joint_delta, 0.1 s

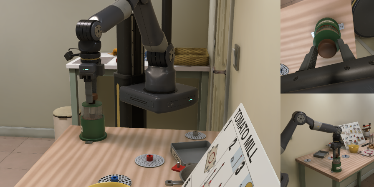R joints 69 45 62 0 73 -112, 259 -514 145, 0 0 -100, -68 73 0, 50. Torso joints 539. Camera 1267 -1150 477, -74 62 -26, 65 76 0

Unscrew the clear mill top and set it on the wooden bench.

R499503496498506777500
